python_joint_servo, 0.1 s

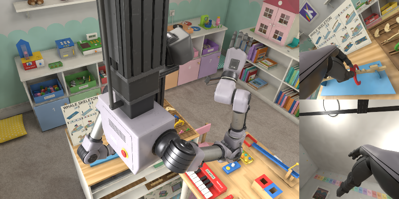R joints 57 6 132 -152 57 -170, 461 -76 909, 87 49 4, -2 -3 100, 96, tips 15 -12 123, 26 105 124, 5 106 125, -16 106 122, -40 102 103. L joints -38 -1 115 -42 -83 104, 162 386 118, 1 7 -100, 11 -99 -7, 2, tips 14 -34 124, 21 -57 126, 5 -45 63, -12 -42 56, -28 -40 50. Torso joints 633. Base. Camera -400 -594 1388, 48 60 -64, 79 -61 2
right.servo_j([1.001, 0.101, 2.300, -2.650, 1.001, -2.965])
right.gripper.move(0.096)
right.move_thumb(0.015, -0.012, 0.123)
right.move_index(0.026, 0.105, 0.124)
right.move_middle(0.005, 0.106, 0.125)
right.move_ring(-0.016, 0.106, 0.122)
right.move_little(-0.040, 0.102, 0.103)
left.servo_j([-0.661, -0.012, 2.000, -0.728, -1.448, 1.815])
left.gripper.move(0.002)
left.move_thumb(0.014, -0.034, 0.124)
left.move_index(0.021, -0.057, 0.126)
left.move_middle(0.005, -0.045, 0.063)
left.move_ring(-0.012, -0.042, 0.056)
left.move_little(-0.028, -0.040, 0.050)
torso.move(0.633)
base.move(0.000, 0.000, 0.000)

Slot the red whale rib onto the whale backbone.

left.servo_j([-0.656, -0.011, 1.968, -0.730, -1.427, 1.834])
left.gripper.move(0.000)
left.move_thumb(0.019, -0.046, 0.121)
left.move_index(0.020, -0.044, 0.121)
left.move_middle(0.005, -0.044, 0.063)
left.move_little(-0.027, -0.040, 0.051)
